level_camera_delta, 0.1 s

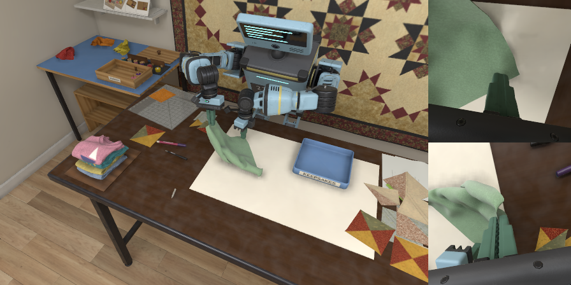R -19 745 940, 6 98 -19, -90 14 42, 2. L 128 867 988, 0 100 2, 57 -2 82, 0. Base. Camera 900, -1 68 74, 100 1 0

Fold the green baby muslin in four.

R500500500500500500503 L500500500500501500500 B500500500
